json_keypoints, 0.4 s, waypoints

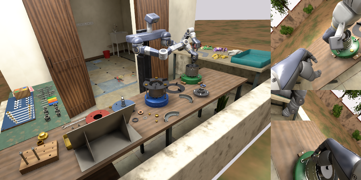R 458 288 203, 0 0 -100, 87 50 0, 0, tips 15 38 125, 16 55 126, 7 43 74, -10 40 66, -22 39 59. L 369 411 293, 0 0 -100, -100 9 0, 16, tips 15 -25 124, 15 -68 126, 6 -44 75, -10 -40 66, -22 -39 60. Base. Camera 1525 -1145 782, -76 45 -47, 54 83 -9
{"right": {"points": [458.3, 287.2, 322.9, 449.7, 282.8, 202.9, 467.0, 292.8, 202.9], "thumb": [15.0, 38.3, 125.2], "index": [16.5, 55.3, 126.2], "middle": [6.6, 43.2, 73.6], "ring": [-9.7, 40.4, 65.6], "little": [-21.5, 38.8, 59.1]}, "left": {"points": [370.0, 411.0, 413.5, 351.4, 412.2, 293.5, 387.4, 409.0, 293.4], "thumb": [14.7, -25.0, 124.1], "index": [15.4, -68.5, 125.6], "middle": [6.3, -43.7, 74.5], "ring": [-9.9, -40.3, 66.2], "little": [-21.5, -38.8, 59.7]}, "base": [0.0, 0.0, 0.000]}

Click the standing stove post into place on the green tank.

{"right": {"points": [458.5, 287.3, 322.2, 449.6, 282.7, 202.2, 467.3, 293.0, 202.2], "thumb": [16.1, 44.7, 122.7], "index": [17.3, 48.6, 123.8], "middle": [6.6, 43.3, 68.8], "ring": [-9.7, 40.5, 60.8], "little": [-20.6, 40.0, 55.6]}, "left": {"points": [369.6, 411.7, 413.4, 351.5, 412.7, 293.4, 387.0, 409.2, 293.3], "thumb": [14.9, -25.0, 124.1], "index": [15.3, -68.4, 125.6], "middle": [6.2, -43.0, 74.0], "ring": [-9.9, -40.3, 66.4], "little": [-21.1, -38.8, 59.5]}, "base": [-0.1, -0.4, 0.000]}
